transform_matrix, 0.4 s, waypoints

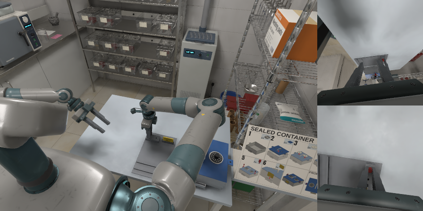R 596 -62 43, 1 0 -100, 100 2 1, 14. L 494 159 158, 1 -71 -70, 100 2 0, 50. Base. Camera -52 -285 912, 71 19 -68, 27 -96 2
right matrix: -0.016 1.000 0.006 0.596 1.000 0.016 -0.005 -0.062 -0.005 0.006 -1.000 0.043; gripper: 0.014
left matrix: -0.016 1.000 0.012 0.494 0.704 0.020 -0.710 0.159 -0.710 -0.003 -0.704 0.158; gripper: 0.050
base: 0.000 0.000 0.000

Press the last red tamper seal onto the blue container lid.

right matrix: -0.012 1.000 0.005 0.596 1.000 0.012 -0.001 -0.062 -0.001 0.005 -1.000 0.058; gripper: 0.000
